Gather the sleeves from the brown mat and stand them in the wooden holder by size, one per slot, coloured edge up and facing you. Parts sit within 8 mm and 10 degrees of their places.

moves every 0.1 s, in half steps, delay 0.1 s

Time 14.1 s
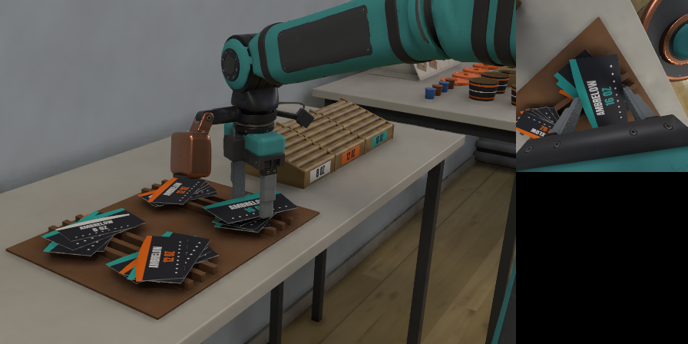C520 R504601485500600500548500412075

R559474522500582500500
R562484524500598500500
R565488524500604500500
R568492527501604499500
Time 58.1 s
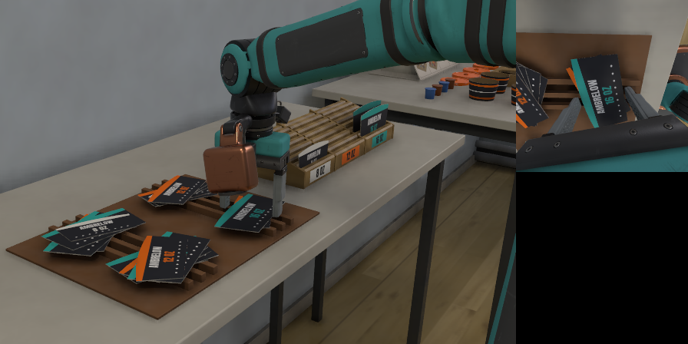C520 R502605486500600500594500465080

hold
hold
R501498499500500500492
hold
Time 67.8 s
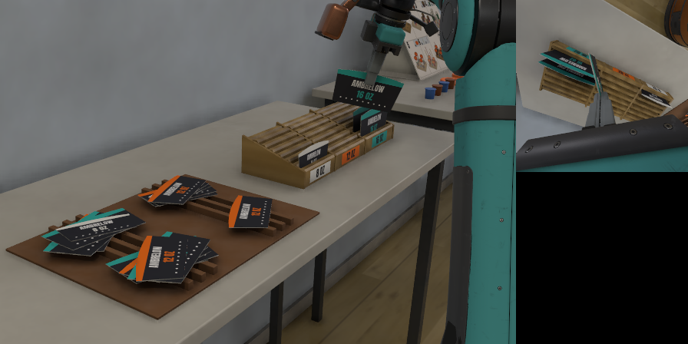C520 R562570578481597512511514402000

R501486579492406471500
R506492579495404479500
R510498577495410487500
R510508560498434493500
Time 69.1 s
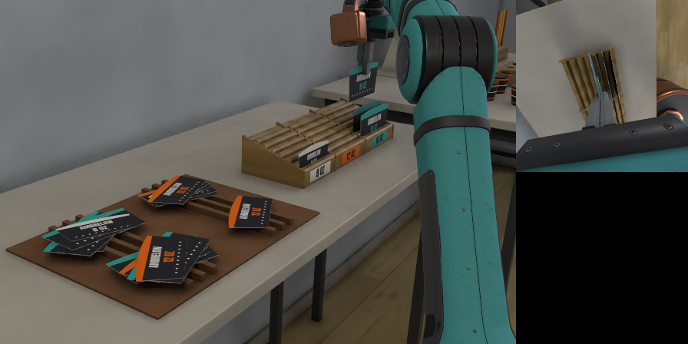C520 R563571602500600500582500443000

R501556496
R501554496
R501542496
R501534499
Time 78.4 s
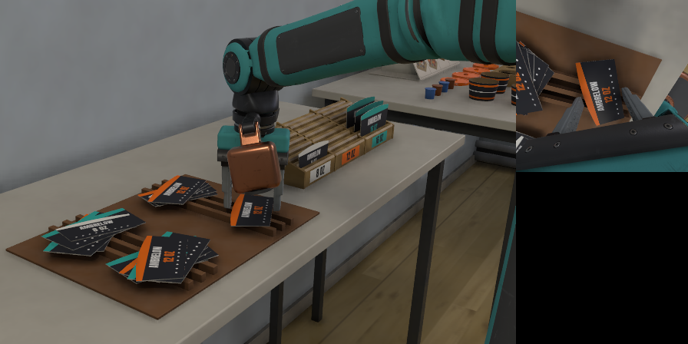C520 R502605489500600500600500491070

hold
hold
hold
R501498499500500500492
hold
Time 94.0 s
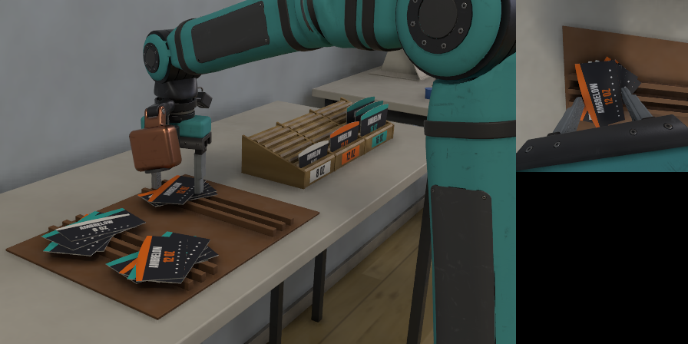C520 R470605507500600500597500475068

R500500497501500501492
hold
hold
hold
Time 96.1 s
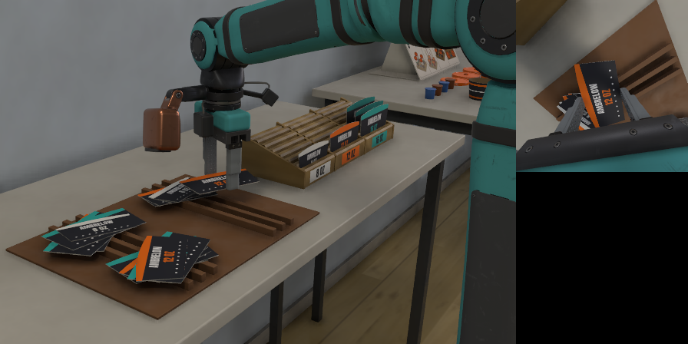C520 R491599503500600500548500412065

R587498482500608500500
R591500486500608500500
R596500487501608499500
R599502493501608499500
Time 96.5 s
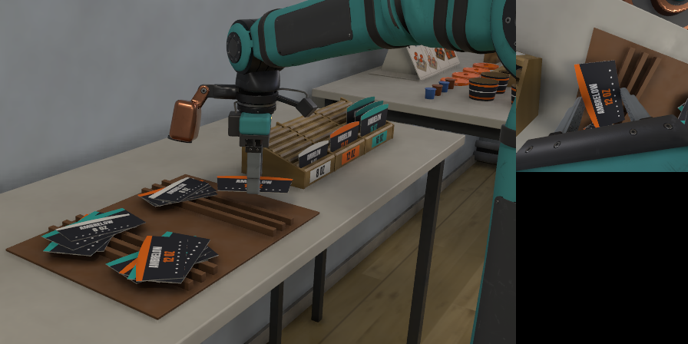C520 R505599500500600499487499401065

R599502496501608499500
R598504503501608499500
R597504507501608499500
R594506513501608499500
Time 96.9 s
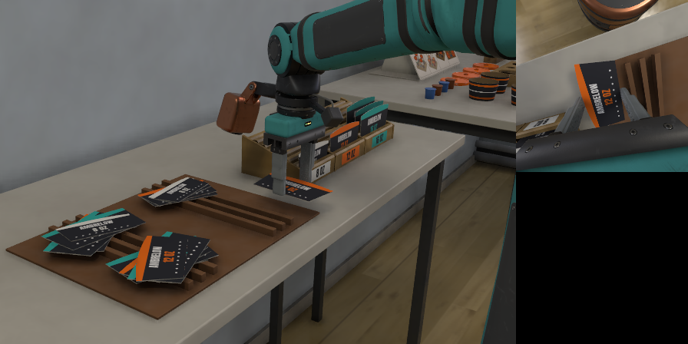C520 R523600500499600500425499434065

R593506517501608499500
R589508522501608499500
R585508526501608499500
R579510529500608497500
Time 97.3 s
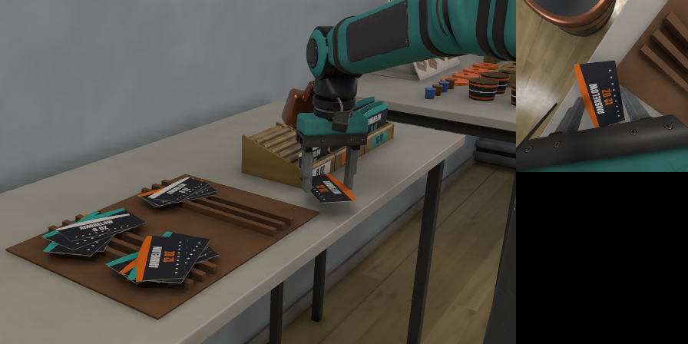C520 R536602503499600500401499483065

R576512532499606499500
R577516538500596500500
R575520542501580499500
R564526537501552499500
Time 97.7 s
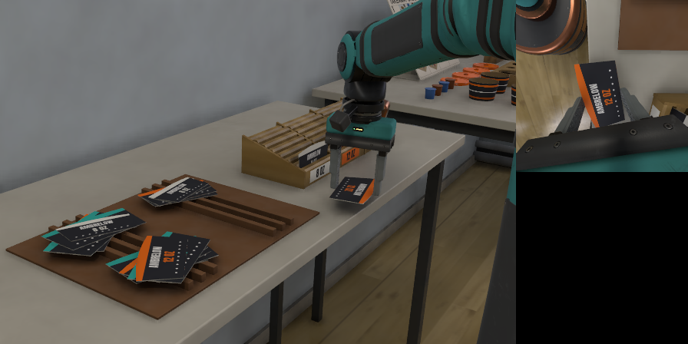C520 R549604509499600500409499541065

R545528528
R525524515
R510518507501502499500
hold
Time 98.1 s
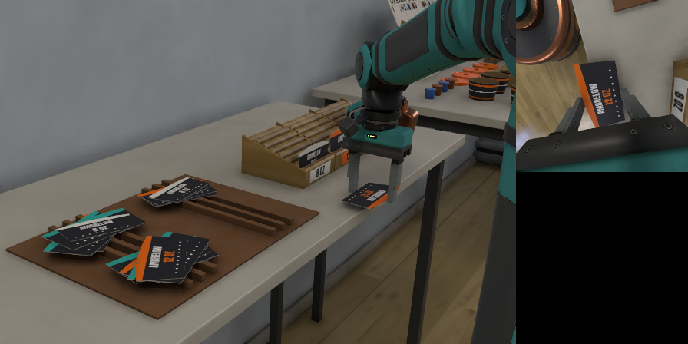C520 R556609514500600500417500556065

R501502499500502500510
R500498497500500500500
hold
hold
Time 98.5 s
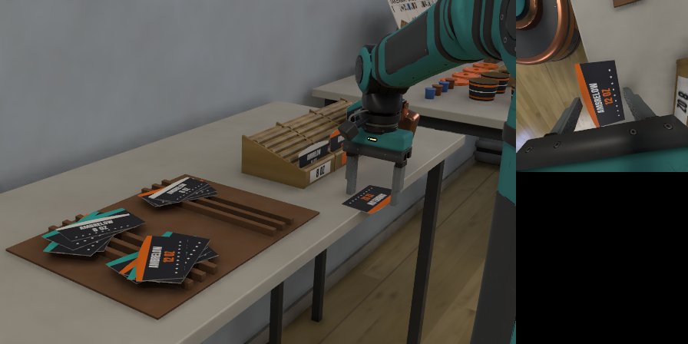C520 R557610514500600500417500556075

hold
R501498499
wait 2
R501492499505500507500
R501486499511500515500
R504482496520500529500
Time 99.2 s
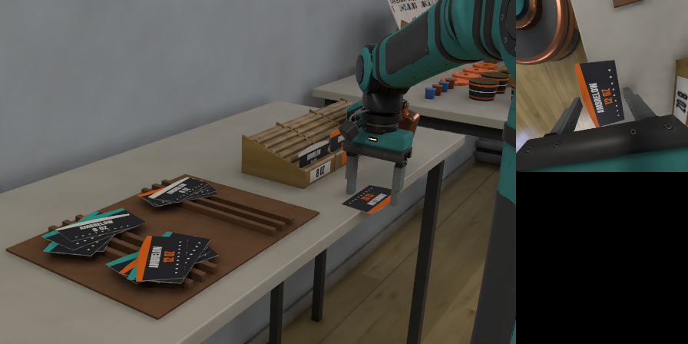C520 R557609514498600501417498556075

R507482495526500537500
R510484495530500544500
R511488494532500545500
R514492491532500545500
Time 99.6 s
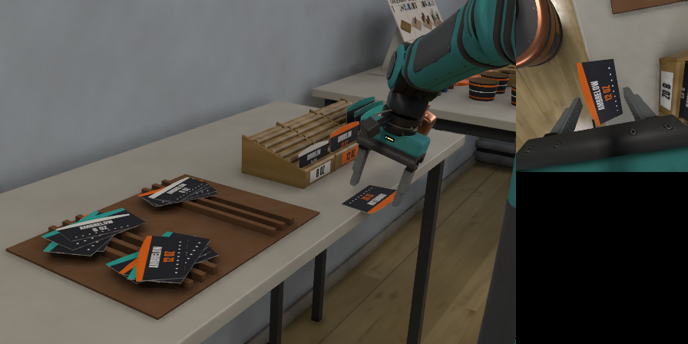C520 R558607514474595517421469553075

R515496489532500545493
R515498489532502545500
R515498489532502545493
R514500488532502545500
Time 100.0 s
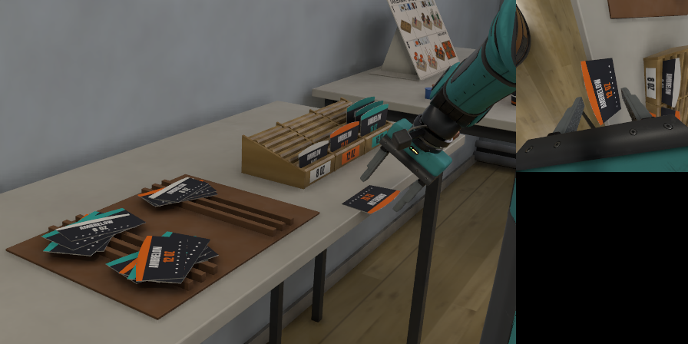C520 R560607512454583531431444547061

R512500490532500545493
R511502491532500545500
R508504494532500545491
R506506497532500545500
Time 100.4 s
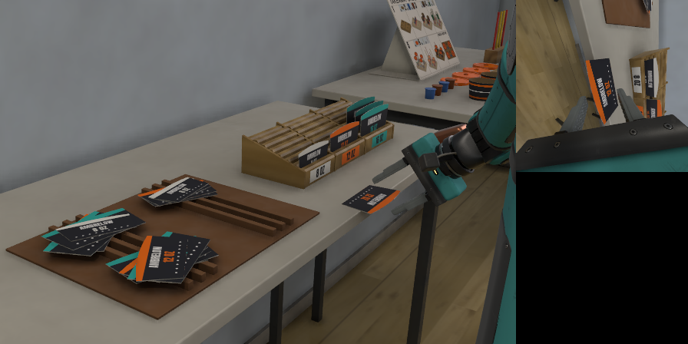C520 R562607511435562544449421535045

R501504499532500545491
R494502503532500545500
R489498506530500544494
R486496509526500540500
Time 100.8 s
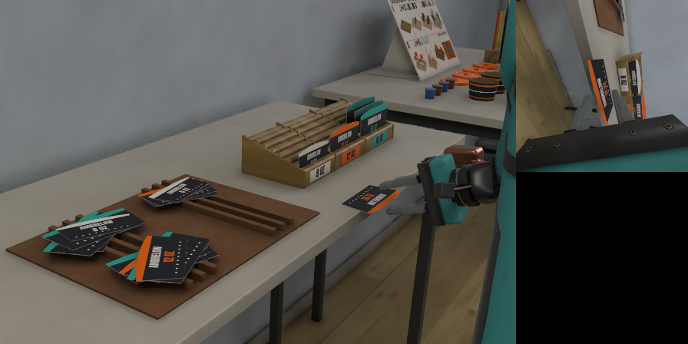C520 R561608511422534553471406519030

R486496509520502532500
R489496506512500519500
R493496502507500510470
hold
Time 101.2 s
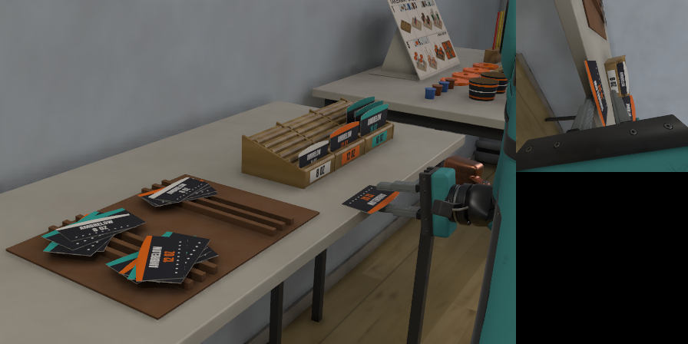C520 R559608513418515556488401508019

hold
hold
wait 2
R500486497
R500472500500500497500
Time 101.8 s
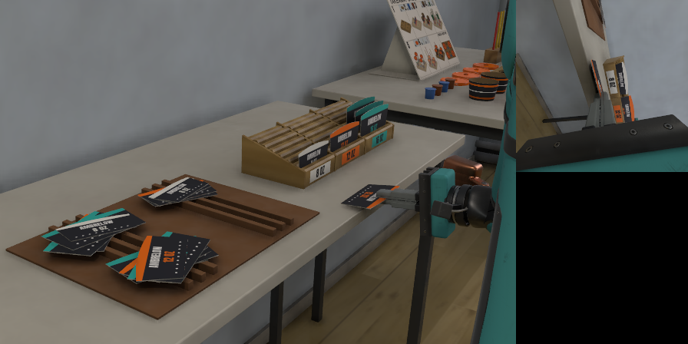C520 R559608513418514556488401507000

R498448511506496479500
R498432526514492456500
R494428536524484432500
R495434541532478421500
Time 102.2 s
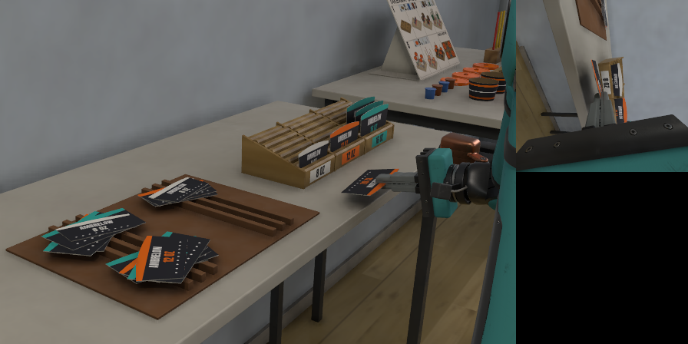C520 R558599517420527554469405501000

R493442543539470416500
R493450546542462416500
R492454547540456418500
R492456550538452421500
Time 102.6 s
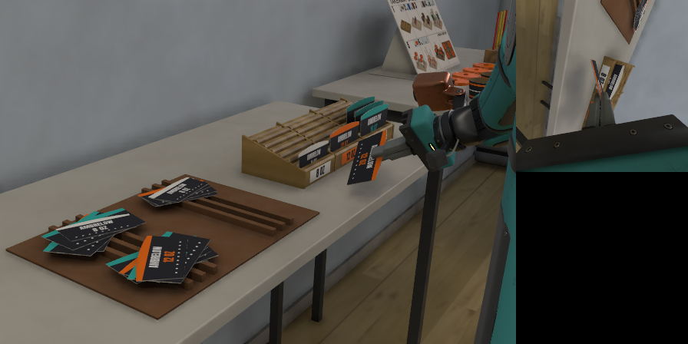C520 R557591523428550548435429475000

R490456553535446423500
R488458554532442426500
R487460556530436429500
R487462559525432431500
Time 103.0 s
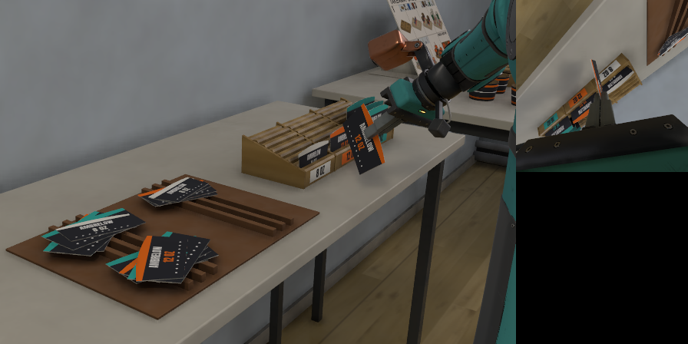C520 R555584532441571539425470442000

R486464560523428434500
R484466562518426436500
R483470560514422440500
R484472559510418442500
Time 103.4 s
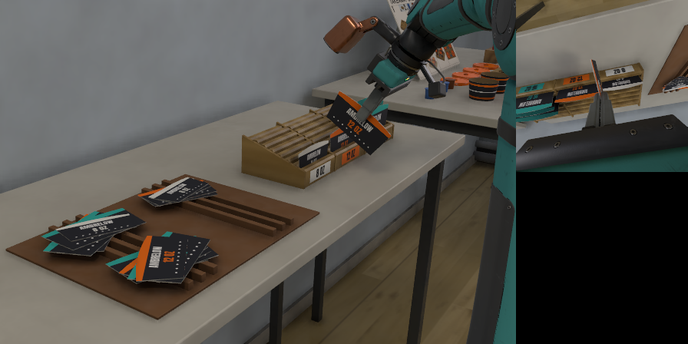C520 R553579543458586528451504413000

R484476559505416445500
R484478559501414446500
R483480557496412451500
R483484555492410455500
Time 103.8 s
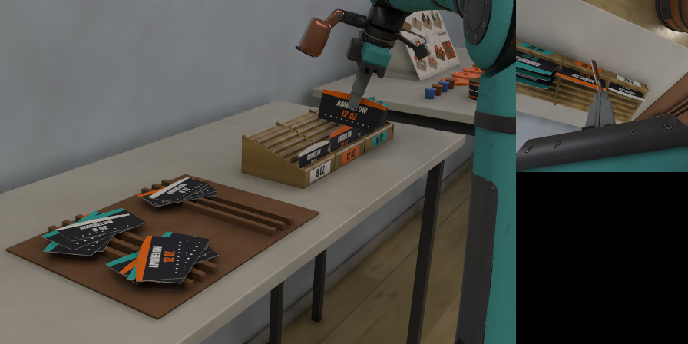C520 R550575554480597513509515401000

R485486552490408461500
R487490550490406469500
R489494550493404478500
R492500547495408485500
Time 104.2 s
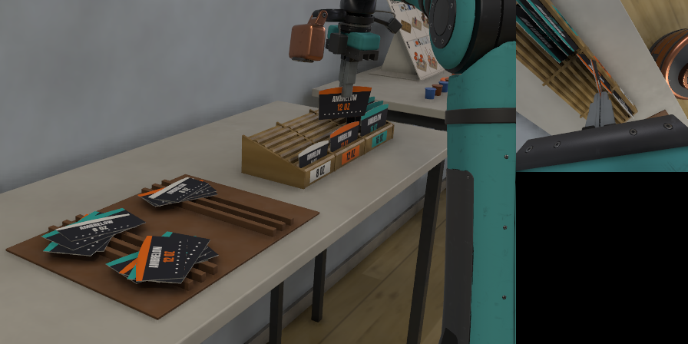C520 R547574562495600503555505416000

R496508537497432492500
R497516524498460496500
hold
R500506503
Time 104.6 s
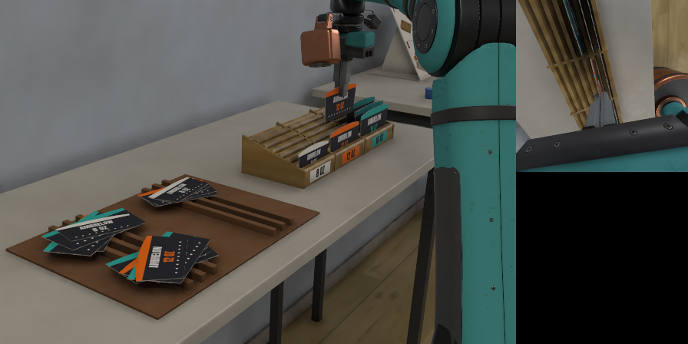C520 R546576568500600500582500442000

hold
hold
R501518499
R501536499
R500550497
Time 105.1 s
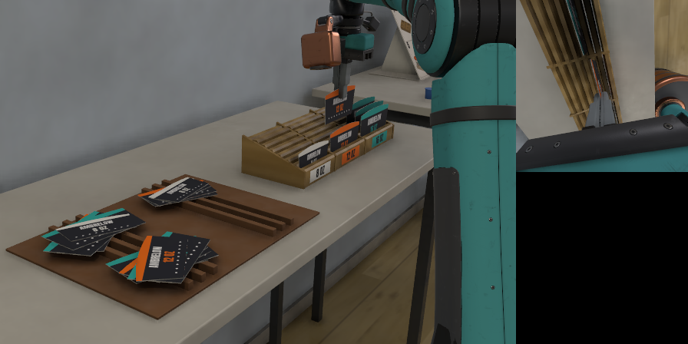C520 R546577569500600500582500443000

R500550497500498500500
R500544497
R500542497
R501540499
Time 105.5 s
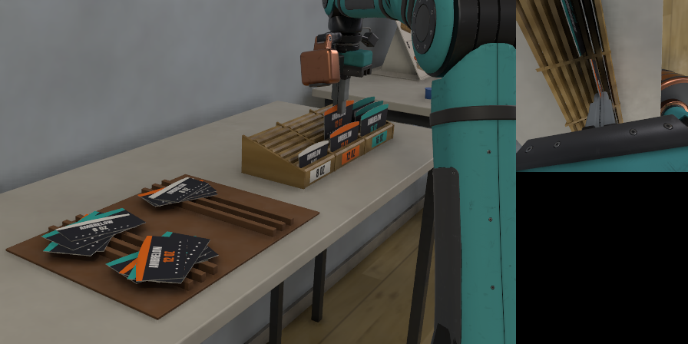C520 R546586569500600500583500444000

R500538497
R500528497
R500518497
hold
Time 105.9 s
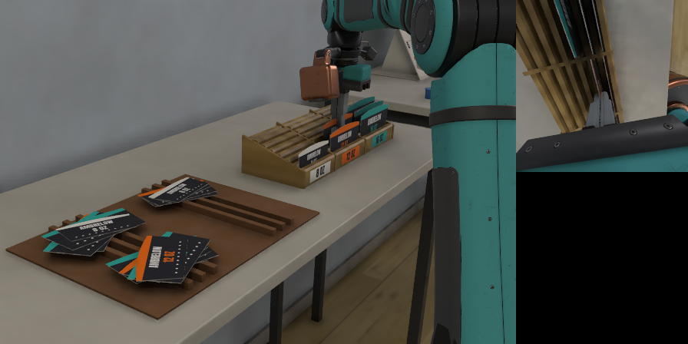C520 R546592569500600500583500444000

R501502499500500500510
hold
hold
hold
